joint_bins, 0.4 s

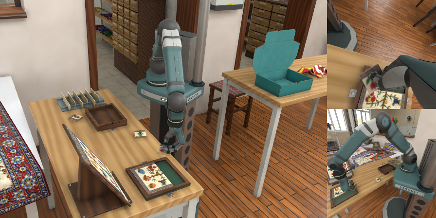R joints -43 39 92 49 -85, 459 325 92, 36 -48 -80, -49 63 -60, 0, tips 45 50 118, 20 43 118, 5 41 112. Torso joints 630. Base. Camera 1399 936 864, -74 -49 -46, -58 82 5

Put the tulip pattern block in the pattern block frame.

128 167 59 158 211 0 128 128 128 128 128 128 128 128 128 128 128 128 128
